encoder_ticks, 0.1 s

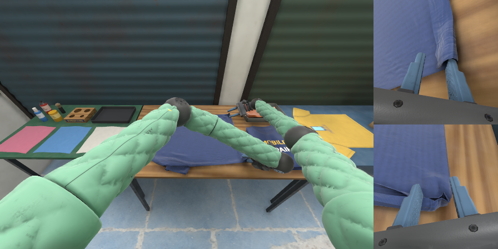R joints 64 30 -65 30 129 -78 48, 1029 -358 846, 11 85 -52, 87 17 46, 40. L joints 81 -18 -114 86 52 -100 -105, 594 -351 851, 60 30 -74, -38 -70 -60, 30. Torso joints 747. Base. Head 0 41. Camera 151 -8 1513, 75 0 -67, 0 -100 -1
2776,2385,1311,2394,3516,1162,2596,40,2968,1843,748,3031,2645,915,854,30,747,0,0,2048,2049,2517

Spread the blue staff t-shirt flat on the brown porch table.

2780,2387,1311,2393,3513,1159,2597,40,2970,1841,751,3030,2647,913,853,34,747,0,0,2048,2049,2516
